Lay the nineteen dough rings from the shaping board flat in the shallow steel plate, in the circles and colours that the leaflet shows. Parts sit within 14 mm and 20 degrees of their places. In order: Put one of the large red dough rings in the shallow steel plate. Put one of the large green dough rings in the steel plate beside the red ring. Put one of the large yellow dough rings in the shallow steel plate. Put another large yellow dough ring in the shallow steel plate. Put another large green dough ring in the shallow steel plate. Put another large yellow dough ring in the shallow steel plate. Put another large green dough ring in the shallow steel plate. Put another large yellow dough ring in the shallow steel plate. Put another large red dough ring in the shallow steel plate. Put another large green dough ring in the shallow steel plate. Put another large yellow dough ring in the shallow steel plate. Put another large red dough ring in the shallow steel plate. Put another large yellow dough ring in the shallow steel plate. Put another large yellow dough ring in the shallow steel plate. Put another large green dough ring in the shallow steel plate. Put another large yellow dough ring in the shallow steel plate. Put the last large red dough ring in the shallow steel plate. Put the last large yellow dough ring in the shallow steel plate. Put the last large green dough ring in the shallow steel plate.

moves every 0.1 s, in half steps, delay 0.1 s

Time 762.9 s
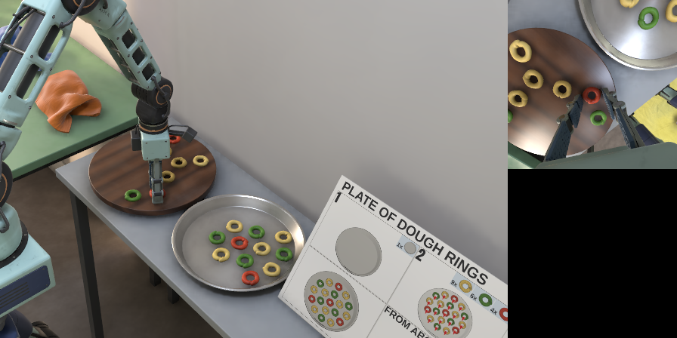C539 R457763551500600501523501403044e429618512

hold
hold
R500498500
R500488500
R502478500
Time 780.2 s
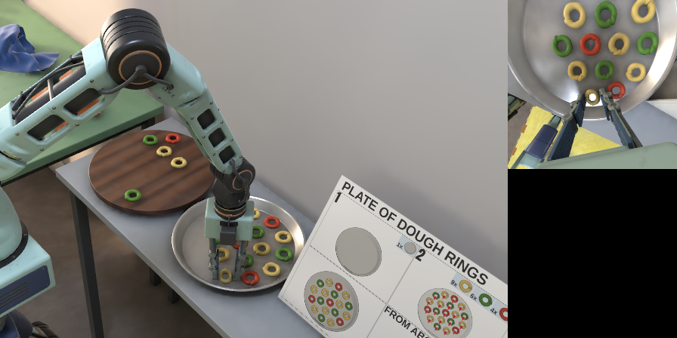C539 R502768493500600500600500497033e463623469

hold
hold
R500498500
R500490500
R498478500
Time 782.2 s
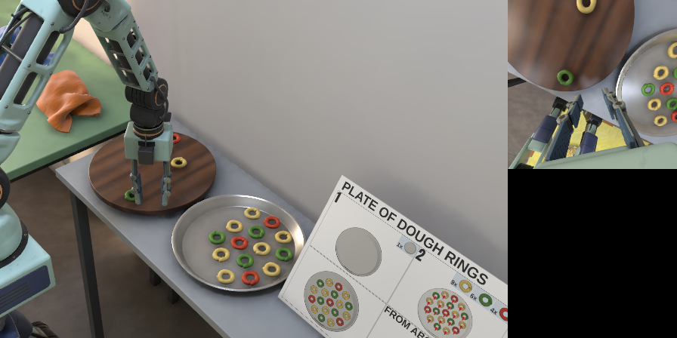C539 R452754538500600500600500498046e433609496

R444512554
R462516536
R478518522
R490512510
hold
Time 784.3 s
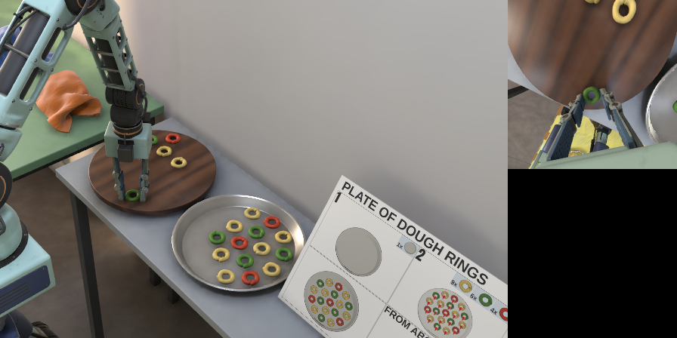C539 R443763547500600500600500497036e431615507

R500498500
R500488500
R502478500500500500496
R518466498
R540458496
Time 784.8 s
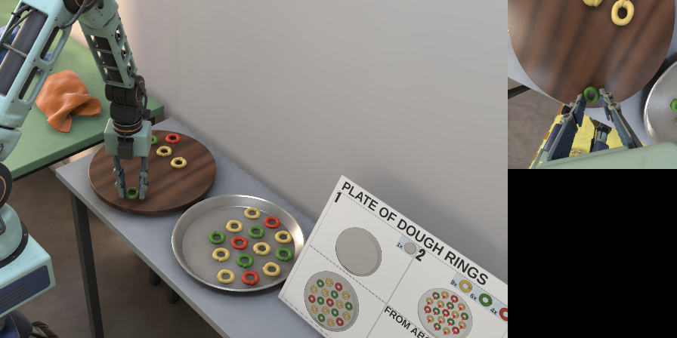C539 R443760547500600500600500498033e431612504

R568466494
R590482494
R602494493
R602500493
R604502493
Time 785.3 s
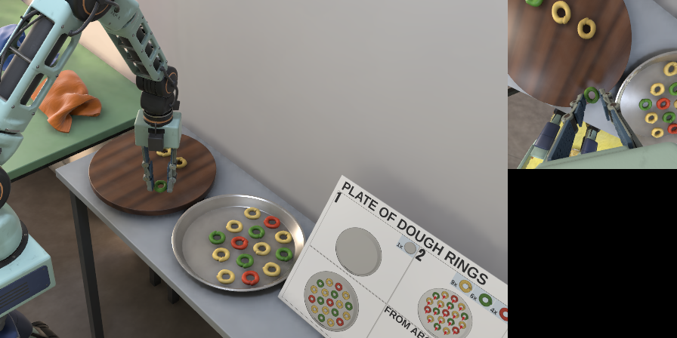C539 R463753545500600500600500497033e439613498

R602502493
R604504493
R600508495
R588520494
R572528494
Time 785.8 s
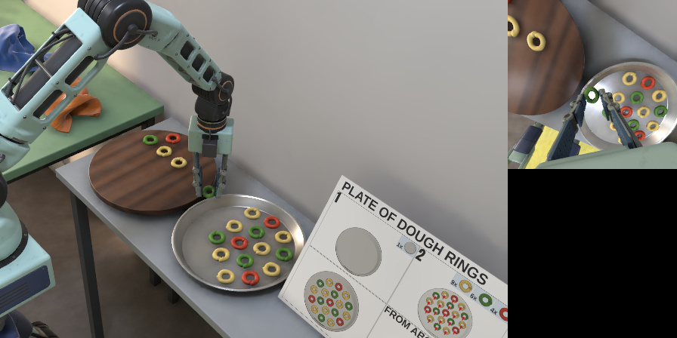C539 R494755544499600500600501497032e456625494

R544532496
R520530500
R506518500
hold
hold
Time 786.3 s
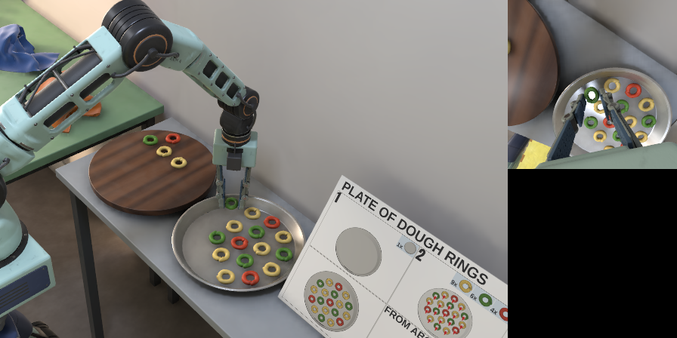C539 R502762543500600500600500498032e460631495

hold
hold
hold
R498516502
R496532502
R496534502
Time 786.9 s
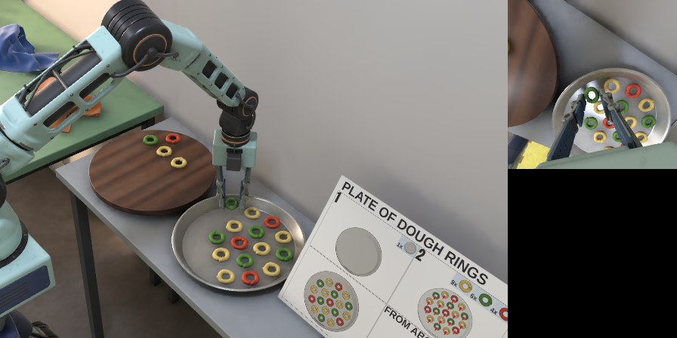C539 R502763543500600500600500497032e460632496

R498524500
R500512500
R500506500500500500510
hold
hold
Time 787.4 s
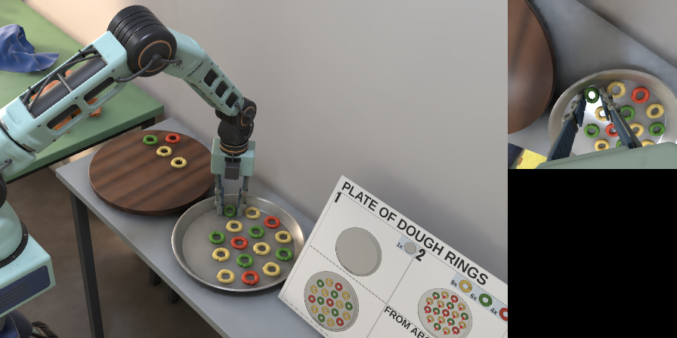C539 R502768543500600500600500497036e461635497

hold
hold
R500490500
R500476500
R496456504500498500500
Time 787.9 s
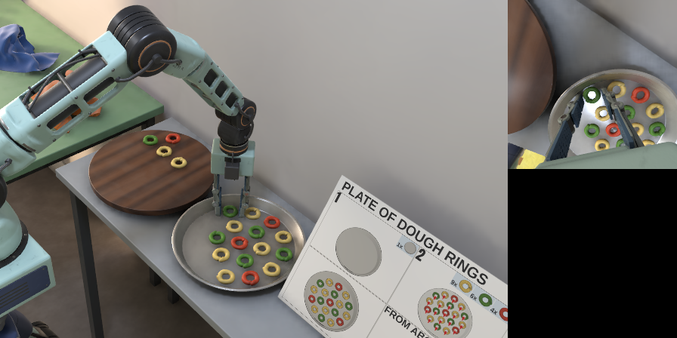C539 R502768543500600500600500497043e461635497

R488444512500498500504
R468446534500498500500
R450456556
R440472568500496500500
R438490568
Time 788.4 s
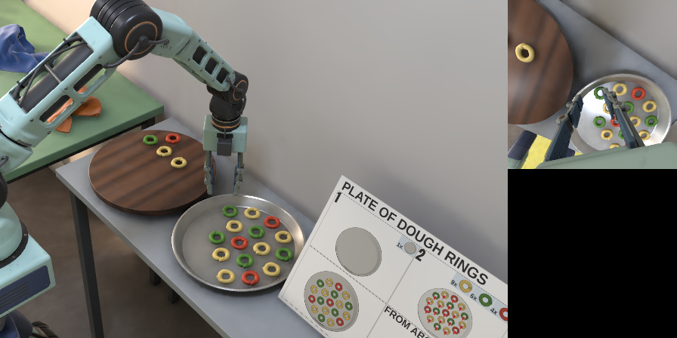C539 R495755550500600501600500499047e454627498

R436498570500496500500
R436500572
R434500572500496500500
R436500568
R436502570500498500500
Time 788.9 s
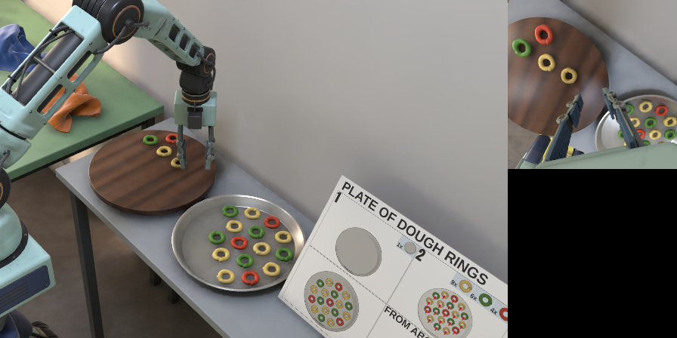C539 R475753571500600500600500503047e444628511

R436504570500496500500
R440508566
R448512556502498500500
R464514540502498500500
R478516524
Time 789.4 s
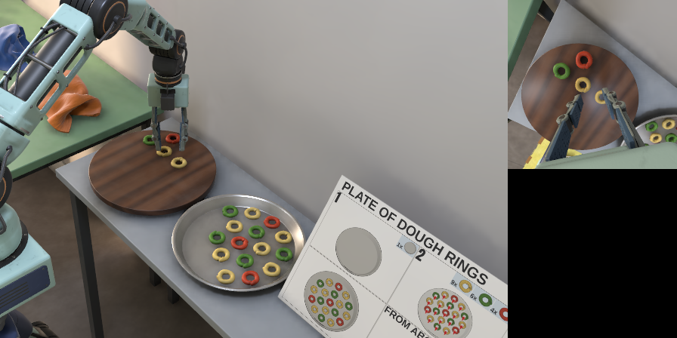C539 R459755588500600500600500505047e437634521

R492512510500498502500
hold
R500500500
hold
R500502500
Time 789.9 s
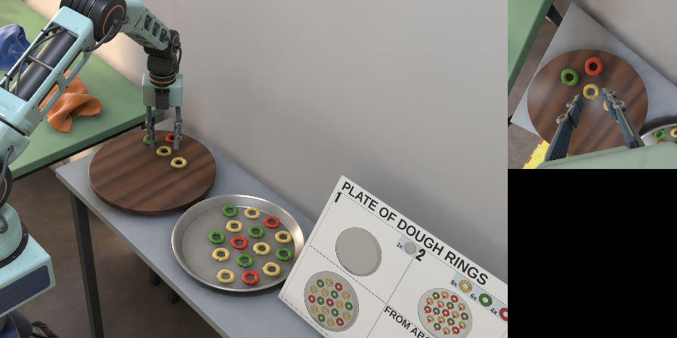C539 R457757590500600500600500506047e437635522

R500512502
R498522502
R498524502
R500520500
R500512500502500498500
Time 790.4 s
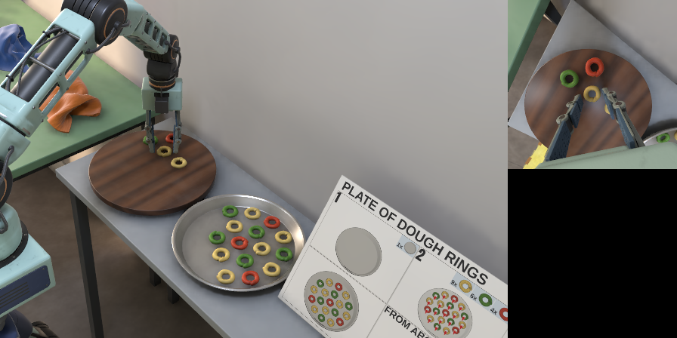C539 R457762591500600500600500506047e437638524

R500506500
hold
hold
R500500500500500500485
hold
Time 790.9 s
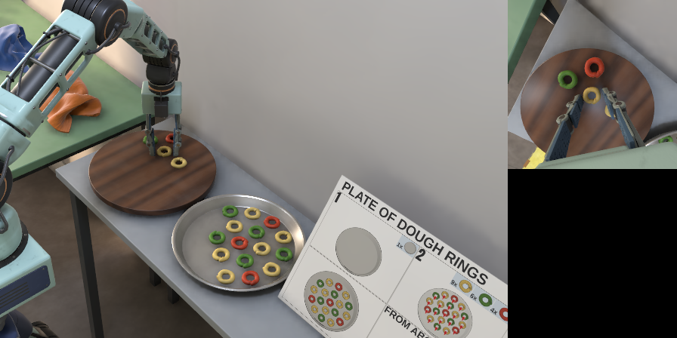C539 R457763591501600501600499506047e437638524

hold
hold
R500498500
R500488500
R500478498
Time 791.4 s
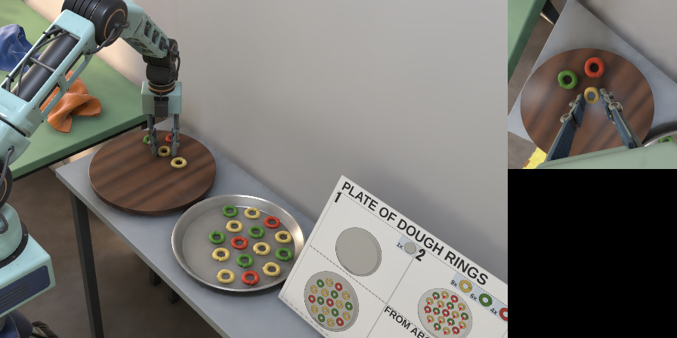C539 R457762591501600501600499506035e437638524

R508466484500496502500
R520460466500492502497
R534468446500488500500e524462454
R542482430498484500500
R546494424498484500500
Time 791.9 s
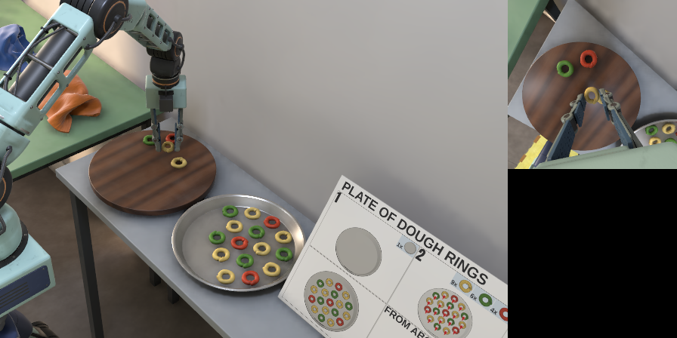C539 R462754582500600501599500514033e441629514

R548498422500484500500
R546500422500484502500
R546500422498486502500
R546502422498486500500
R544502424500484500500
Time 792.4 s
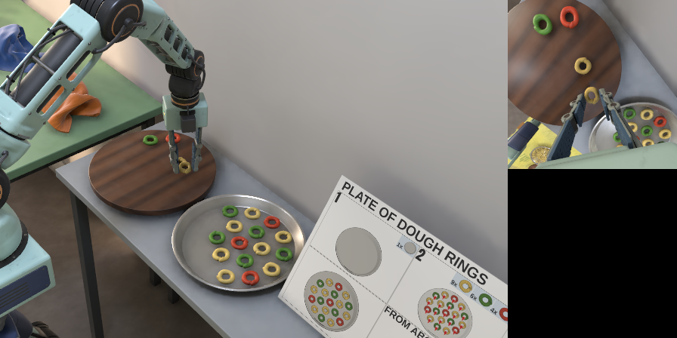C539 R475754560500600501596500528033e449623501

R546504424498484500500
R546510426498484500500
R540522432498484500500
R534530440500486500500
R524534462500488500500
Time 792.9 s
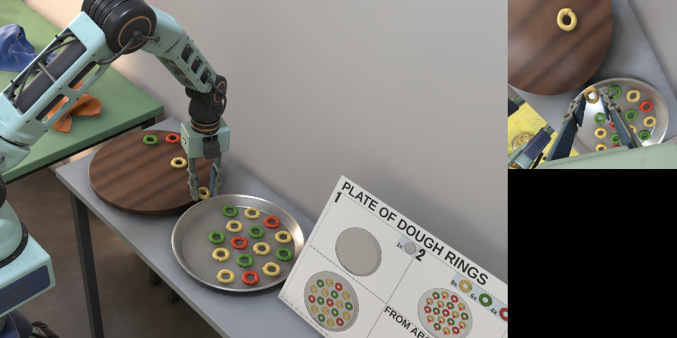C539 R487756542500600500591500541033e455622491

R510532482498490500500
R504518496500494500500
hold
hold
R498500500
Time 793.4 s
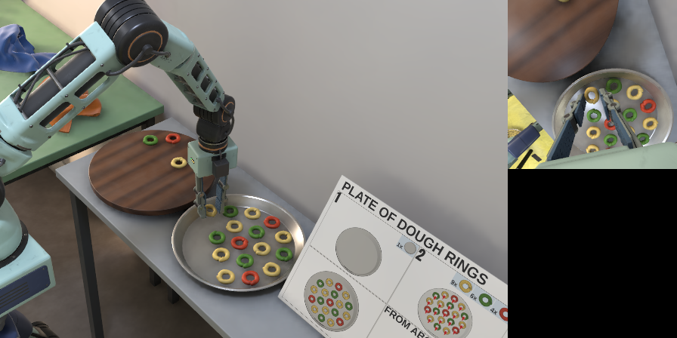C539 R490762537500600501588500548033e459625489

R498502500
R500514498
R500526498
R502528500
R500520500500500498500
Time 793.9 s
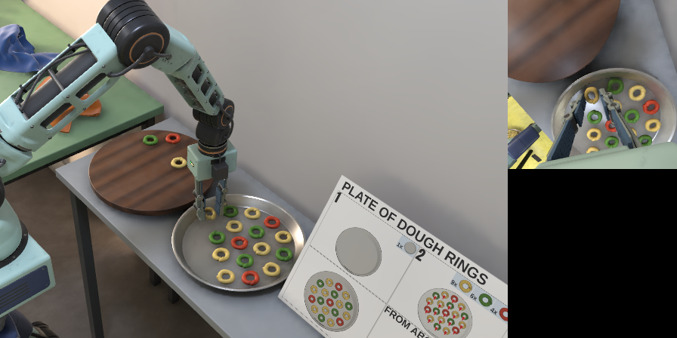C539 R490765537500600501588500548033e460627490

R500512500
R500506500500500500509
hold
hold
hold
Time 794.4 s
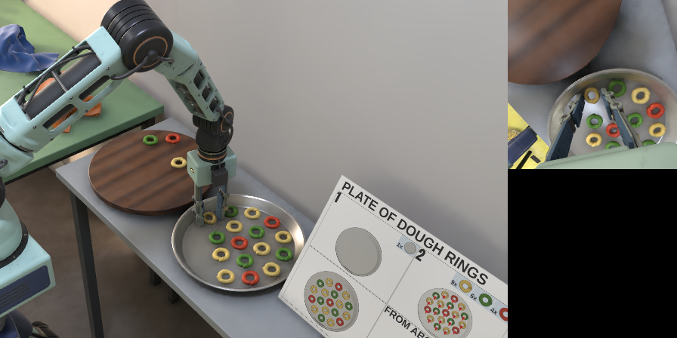C539 R490769537500600500588500548042e461629491

R500498500
R500490500
R500478502
R498460506500508500500
R494446514500518500504
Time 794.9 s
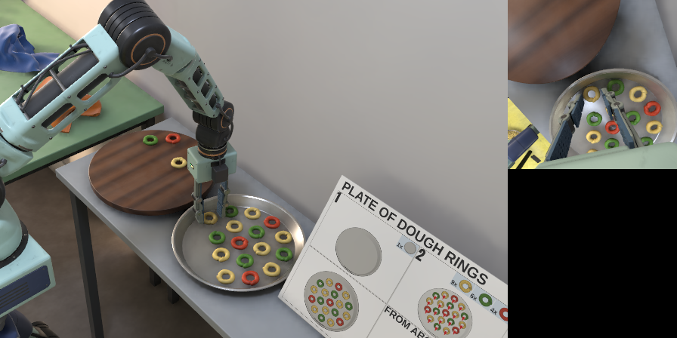C539 R490765537500600501588500547042e460628490

R486450530500526500500
R482460544500532500500
R480476554500534500500
R478486558500534500500
R476494560500536500500
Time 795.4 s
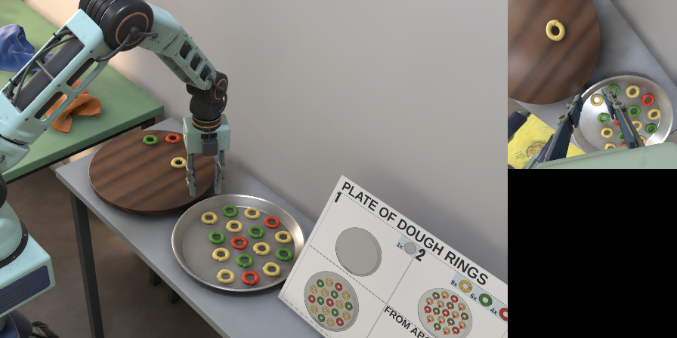C539 R485754549500600501598500518046e451622496

R476498562500536500500
R476500562500534500500
R476500560500534500500
R478500560500534498500
R476500560500534500500
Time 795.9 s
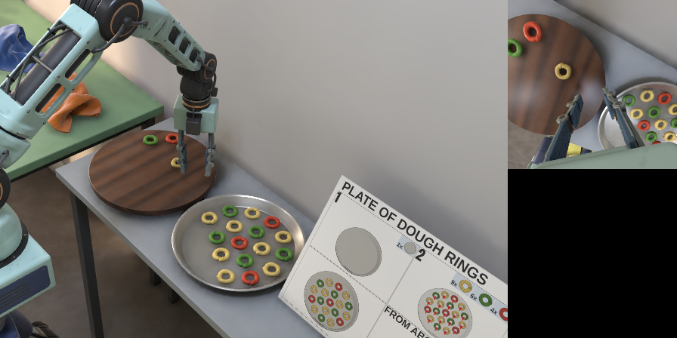C539 R478754566500600500599500484046e445626508

R476500562500534500500
R476500560502534500500
R476500560502534498500
R476500560500534498500
R476500560500532500500
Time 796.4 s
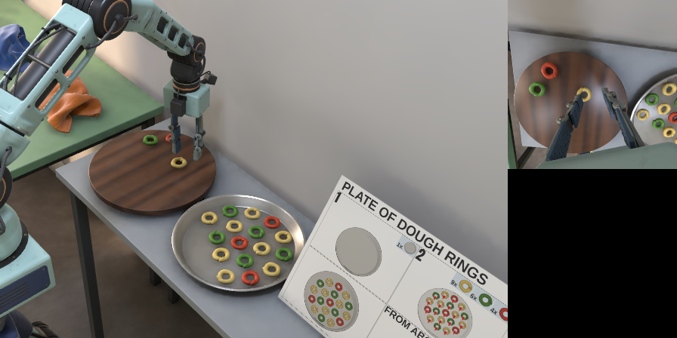C539 R471754583500600500588500453046e438632519

R478500560502534500500
R476502562502534500500
R476504560500534500500
R476508560500534498500
R478510558502532498500
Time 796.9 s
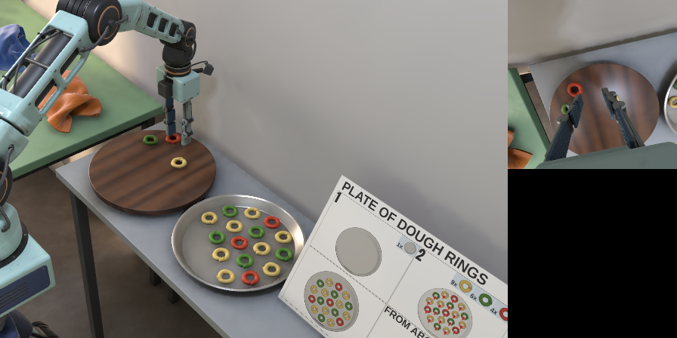C539 R464754599500600499568499427046e432643529

R482516544502528500500
R490518528502522500500
R496512514502512500500
hold
hold
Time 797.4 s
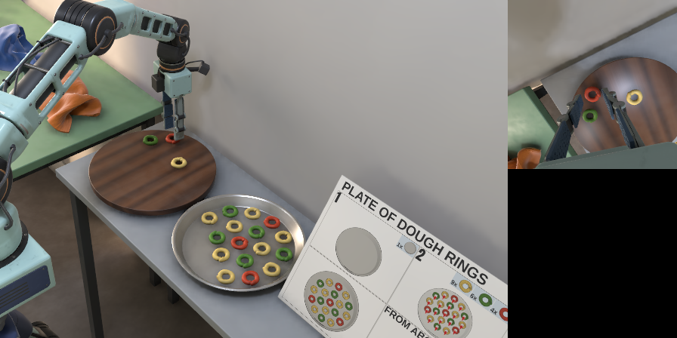C539 R461758606500600500555500417046e430649533

R500500500
hold
R500510500
R498520500
R498522500
R500520500
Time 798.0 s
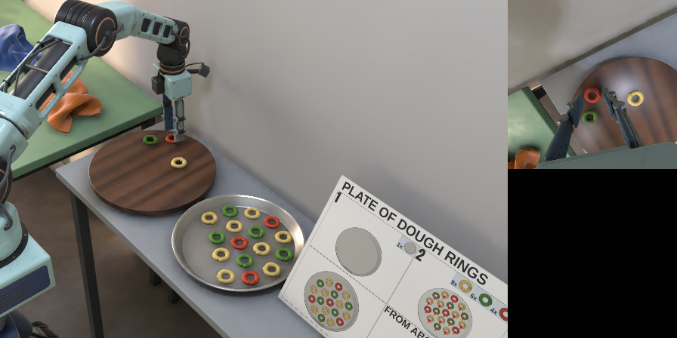C539 R461760606500600500555500417046e430651534

R500514500
R500506500
R500502500
R500500500500500500485
hold
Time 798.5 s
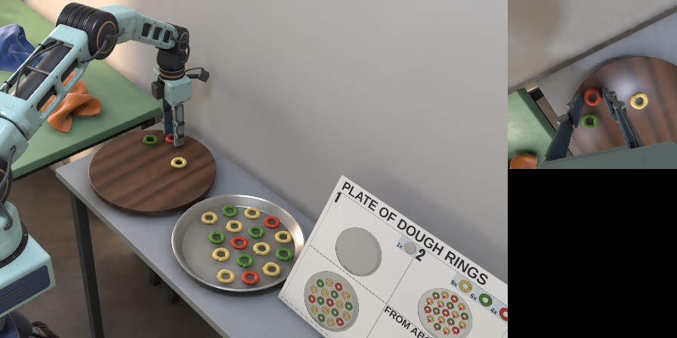C539 R461763606500600500555500417046e430652534

hold
hold
hold
R500490500
R502478496500502500500
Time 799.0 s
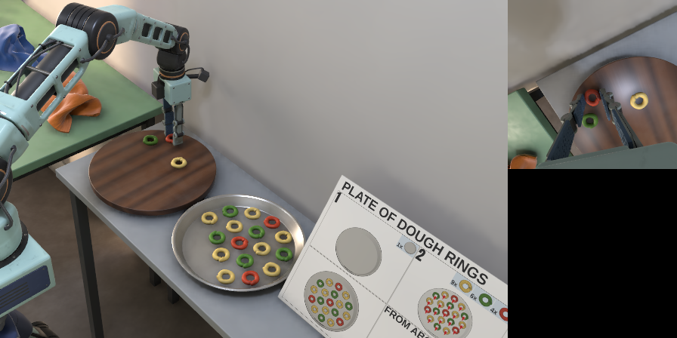C539 R461763606500600500555500417035e430652534

R504464480500510500496
R510460460500518500500
R518468434500528500500
R524482410498534500500
R527492398498536500500
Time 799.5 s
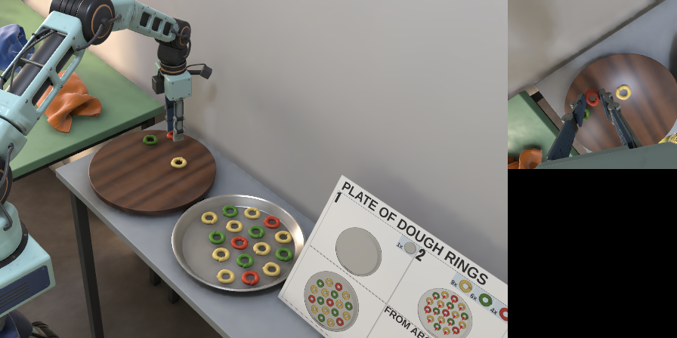C539 R464754595500600501541500409033e430636527

R527498396500536500500
R527500400500536502500
R527500400498536502500
R527500400498536500500
R525500396498536500500
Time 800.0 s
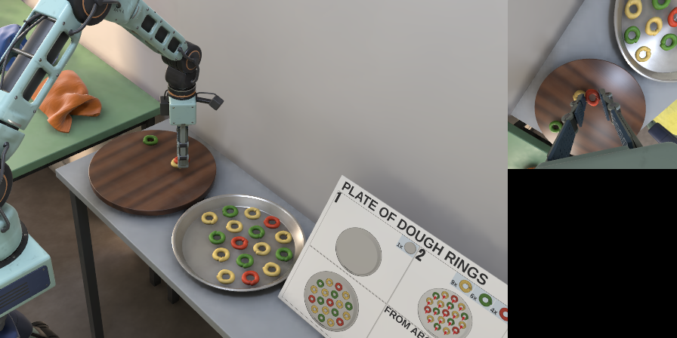C539 R472754567500600501507501400033e432623515

R527500398498534500500
R527500400500534500500
R527504400500536500500
R525510402498536502500
R522522414498536502500
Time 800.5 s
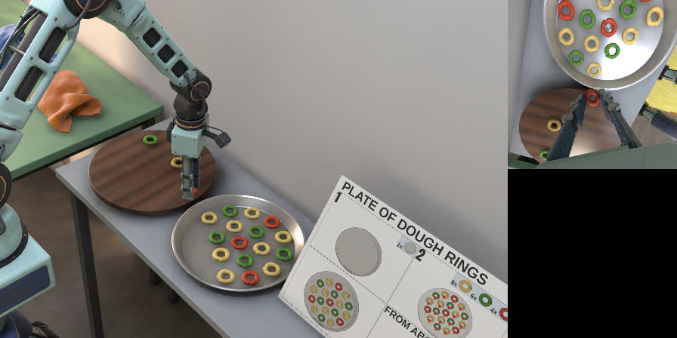C539 R479754539500600501473501404033e436616504

R518530430498534500500
R510532458498528500500
R504528480500522500500
R502518492500512498500
hold
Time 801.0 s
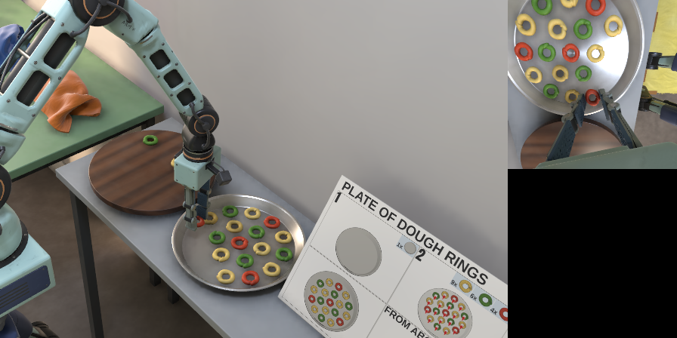C539 R483762526500600500448500414033e441618503

hold
hold
hold
R500514502
R500528502500500502500
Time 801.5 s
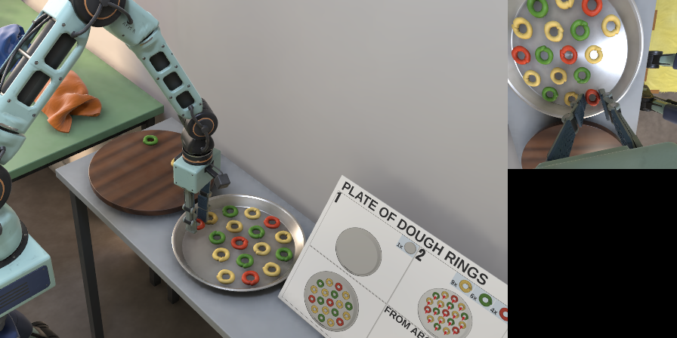C539 R483763526501600500448501414033e441619504

R498530502
R500522500
R500512500
R502506500500500500510
R500502500
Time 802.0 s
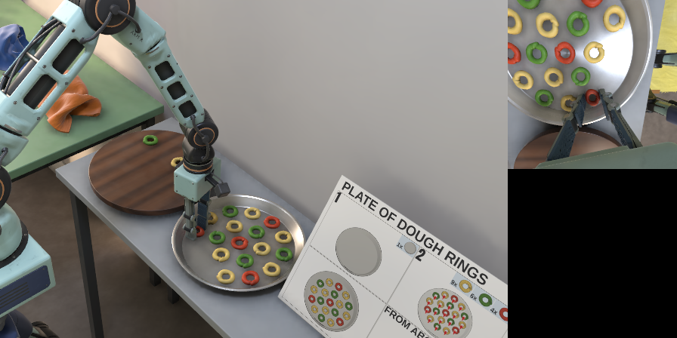C539 R483768526500600500448500415034e444623505

hold
hold
R500498500
R500490500
R500478502
R498456508
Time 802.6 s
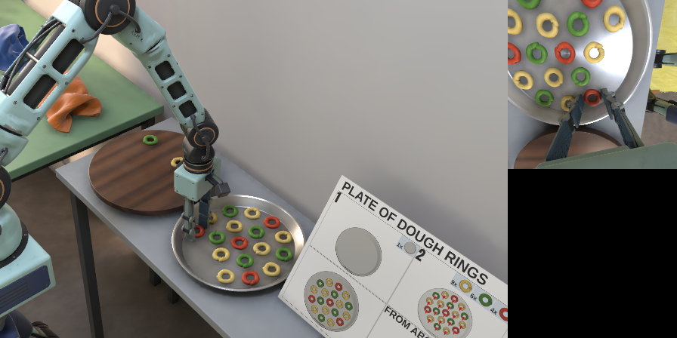C539 R483767526500600500448500415043e443621505

R494442518500498500504
R488446546
R480458576500496500500
R475478592
R473490596500496500500e476516538
